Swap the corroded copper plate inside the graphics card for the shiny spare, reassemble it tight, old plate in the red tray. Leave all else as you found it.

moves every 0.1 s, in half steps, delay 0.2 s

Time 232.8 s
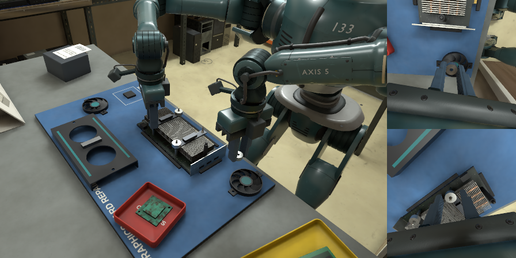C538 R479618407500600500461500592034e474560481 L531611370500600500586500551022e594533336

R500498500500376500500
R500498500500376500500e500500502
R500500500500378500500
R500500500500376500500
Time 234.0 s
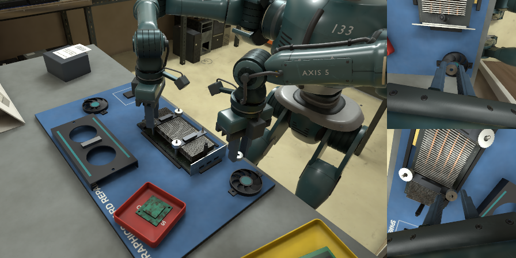C538 R479618407499600500495500400034e474561481 L531611370500600500586500551022e594533336

R500504500500378498500e500500500
R500508500500376500500
R500510500500376500500
R500510500500386500466
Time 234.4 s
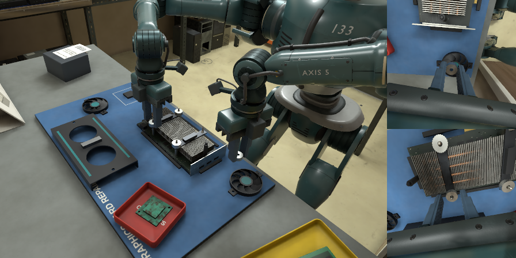C538 R479618407499600500567500426034e474561481 L531611370500600500586500551022e594533336

R500506500500426500500
R500502500500470500500
hold
hold
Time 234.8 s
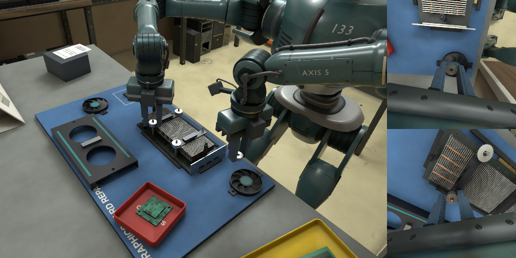C538 R479620407499600500600501492025e474562481 L531611370500600500586500551022e594533336

hold
R498500502500508500500
R498500502500550500500
R498500502502596500500e500494500
R498500500502620500500
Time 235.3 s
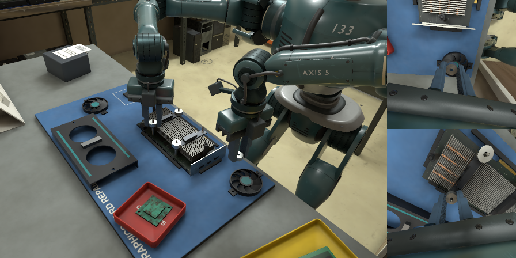C538 R479620407500600500600500494022e474562481 L531611370500600500586500551022e594533336

R498500500500624500500
R498500502500626502500
R498500502500624502500e500496502
R498500502502626500500
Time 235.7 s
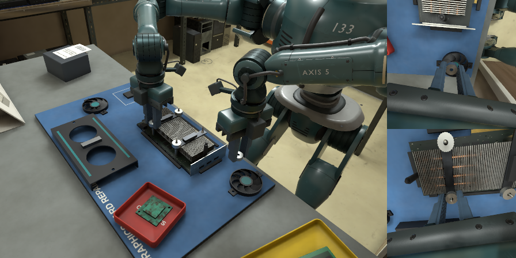C538 R479620407500600500567500425022e474562481 L531611370500600500586500551022e594533336

R498500502502626500500
R498500502502624500500
R498500502502624502500e502494498
R498500502502626502500
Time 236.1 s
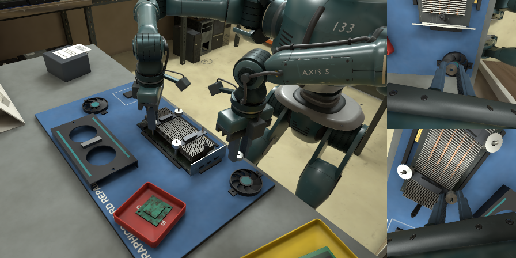C538 R479620407500600500483500401022e474562481 L531611370500600500586500551022e594533336

R498500502502626500500
R498500502500626500500
R498500502500626500500
R498500502502626500500e500492498
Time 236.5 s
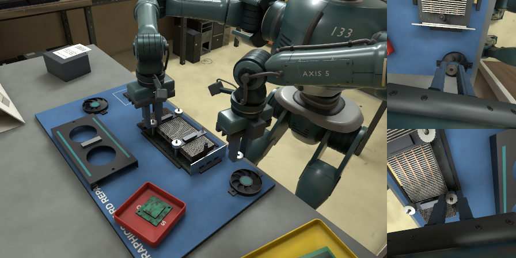C538 R479620407499600500413499451022e474561481 L531611370500600500586500551022e594534336

R498500502502624500500
R498500502500624500500
R498500502500626500500
R498500502500626500500
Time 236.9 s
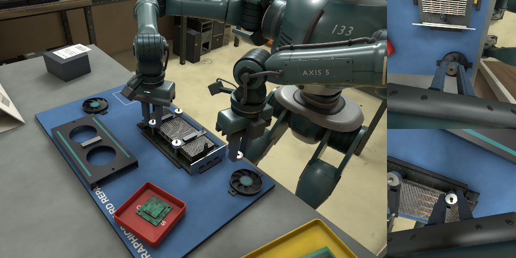C538 R479620407499600500404500528022e474561481 L531611370500600500586500551022e594533336

R498500502500626500500
R498500502502626500500e500496500
R498500502502618500500
R500500502500576500500
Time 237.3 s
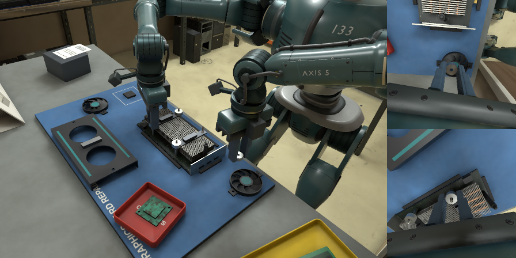C538 R479620407499600500462500592022e474561481 L531611370500600500586500551022e594533336

R500500500500530500500
hold
hold
R500500500500502500510
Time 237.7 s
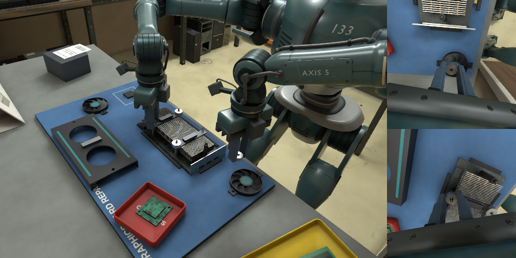C538 R479620407499600500526501596021e474561481 L531611370500600500586500551022e594533336

R500500500500502500505
hold
hold
L500500502
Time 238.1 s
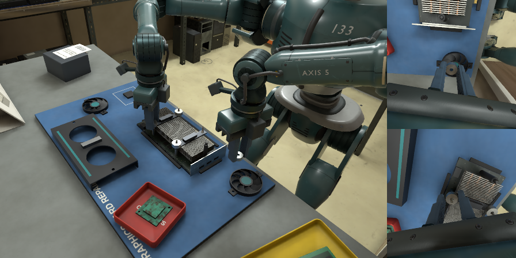C538 R479620407499600500527501596026e474561481 L531611370500600500586500551022e594533336

R500494502 L494496510
R500484502 L486492522
R502472500 L474488544
R500466500500496500540 L463488564
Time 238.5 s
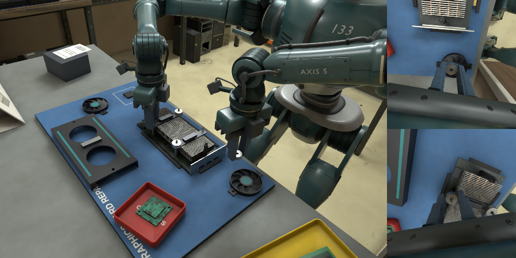C538 R479620407499600500528500596026e474561481 L530611371500600500586500551022e593533336

R490468506500472500540 L451492583
R476472516500444500540 L443498593e431502563
R456480530500416500540 L447506589500502502500e435504565
R444486539500400500540 L455510574e447510557
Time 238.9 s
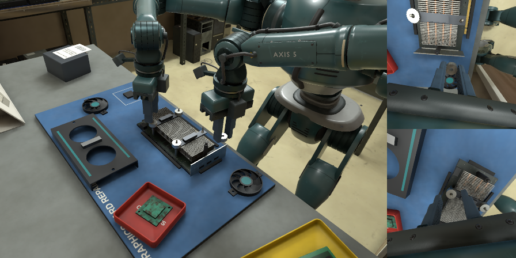C538 R478613408499600500514500599042e474559482 L521609386501600500586499551022e584533344

R436494543498390500538 L469512554e462512540
R436500543498390500500 L480510532
R436506543500390500500 L490506514
R436510543500388502500
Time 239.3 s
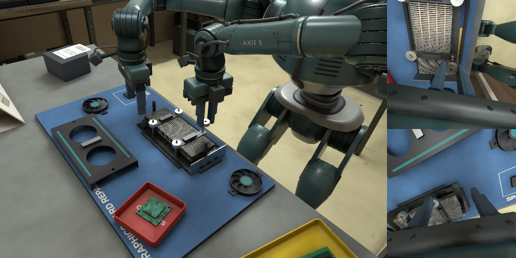C538 R466610416500600499445501583078e475559489 L513611400500600500586500550022e572535356

R436512543498388502500e504502524
R436514543498386500500e506500526
R436516543498388500500
R438522543500390502500
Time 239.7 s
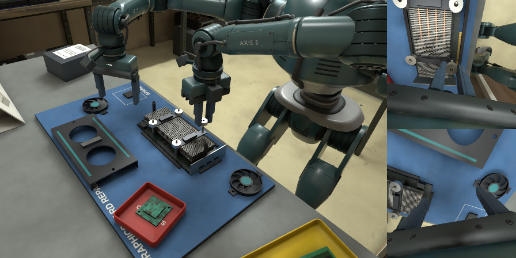C538 R454612424500600499404500528094e476560496 L513611402500600500587500550022e570535357

R438524541500388502500
R442530539500388502500
R448530535498388502500
R458530530500392502500
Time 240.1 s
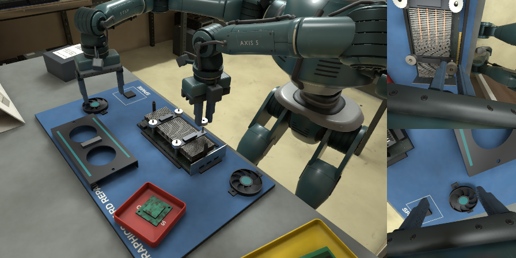C538 R439617434500600500419500441094e477562499 L513611402500600500587500550022e571536357

R470522520500404500500e502502496
R482516510500426500500
R492506504500458502500
R498502502500484502500
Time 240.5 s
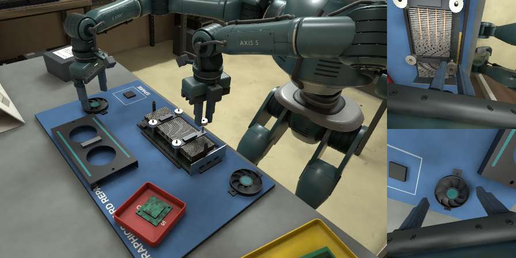C538 R431622440501600500479500402094e477564499 L513611401500600500587500550022e571536357

hold
hold
R500508498 L502504500
R500516498 L502508500
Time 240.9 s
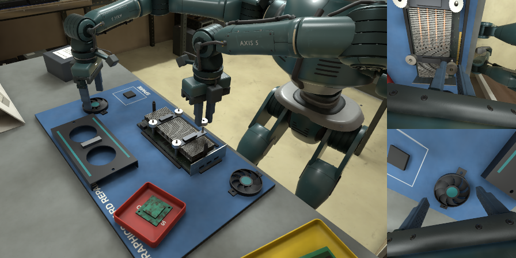C538 R431623441500600500492500400094e477564500 L513611401500600500587500550022e571536357

R500524498 L500516500
R500526500 L500522500
R500524500 L500524500
R500518500 L500524500
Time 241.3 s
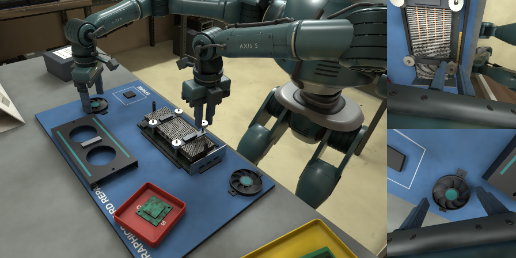C538 R431627440500600500492500400094e477565499 L513614402500600500587500550022e570536357

R500510500 L500518500
R500504500 L500512500
hold
hold
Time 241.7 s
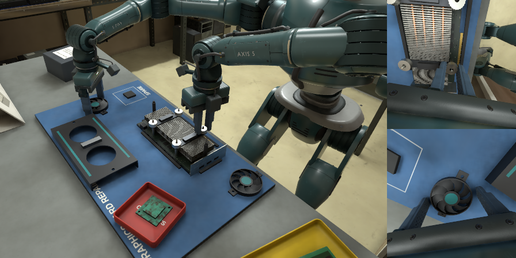C538 R431630440500600500492500400094e477566499 L513618402500600500586500550021e569539357

R500500500500500500460
R500500500500500500460
R500500500500500500460
R498500500500500500460
R498500500500500500460
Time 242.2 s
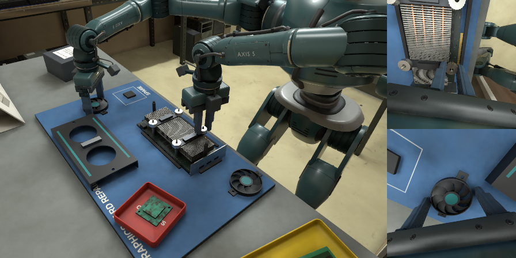C538 R431630440500600500492500400085e477566499 L513618402500600500586500550021e569539357

R500500500500500498490
R500500500500500498490
R500500500500500500490
hold
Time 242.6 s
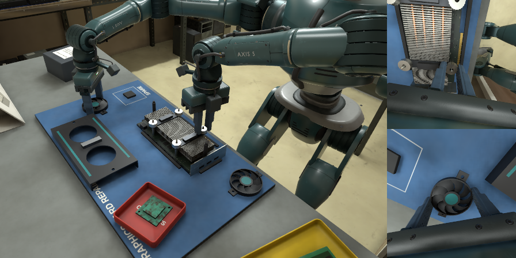C538 R431630440500600500492500400076e477566499 L513618402500600500586500550021e569539357

hold
hold
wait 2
R500492500 L500506500500546500500e500508496
R502482498500496500500 L500506500500594500500
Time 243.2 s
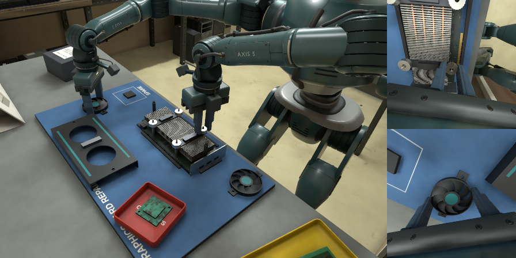C538 R431630440500600500492500400076e477566499 L513618402500600500586500550021e569539357

R508472496500480500500 L500506500500614498500e498526488
R518466494500462500500 L500506500502618498500
R542458486500444500500 L500506500502620498500e500522490
R566456475500430500500 L500506500500618500500
